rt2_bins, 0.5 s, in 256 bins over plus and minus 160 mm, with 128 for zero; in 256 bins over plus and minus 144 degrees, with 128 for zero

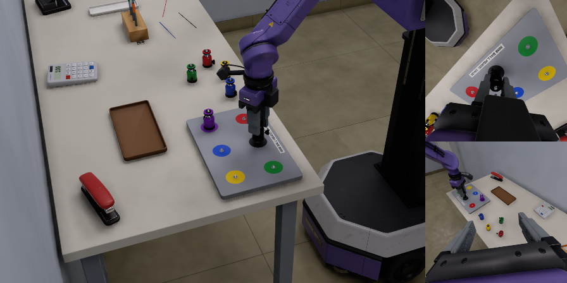R 510 -160 310, 58 59 -55, 79 -59 19, 94. L 580 268 66, 0 0 -100, 80 60 0, 27. Camera 982 1301 946, -20 -74 -64, -95 30 -5

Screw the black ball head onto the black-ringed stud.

0 128 128 128 128 128 128 0 128 128 120 128 128 126 255
